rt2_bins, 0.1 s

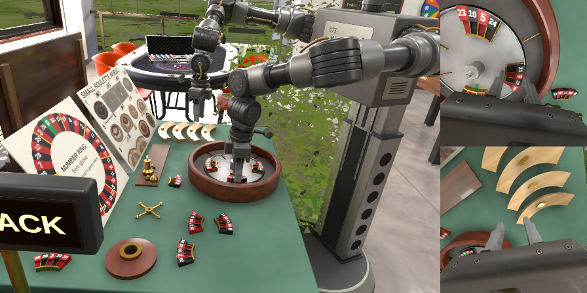R 557 -222 117, 0 0 -100, -64 -77 0, 41. L 552 121 59, 1 0 -100, 34 94 0, 36. Base. Camera 941 837 557, -37 -81 -45, -92 38 6

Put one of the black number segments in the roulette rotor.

0 128 128 128 128 128 128 161 128 128 127 128 128 128 193 128 128 128
